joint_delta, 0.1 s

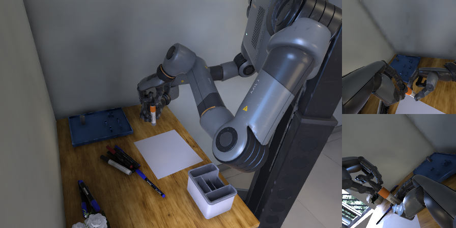R joints -6 11 -14 92 97 -55 -5, 436 5 91, -27 96 -10, 96 27 -5, 12, tips 17 31 123, 25 59 125, 6 60 124, -14 43 56. L joints 21 39 -60 128 6 -83 72, 438 25 171, -4 -11 -99, -100 8 3, 4, tips 16 -31 123, 25 -60 125, 6 -44 72, -13 -40 64. Torso joints 724. Base. Camera 306 766 625, 6 -83 -56, -99 -11 5

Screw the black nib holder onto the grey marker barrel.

R500500500500500499500488t502516495i500490497m500494497r500500500 L530603506518634692306496t501491498i499508497m500500497r500500497 B500500500
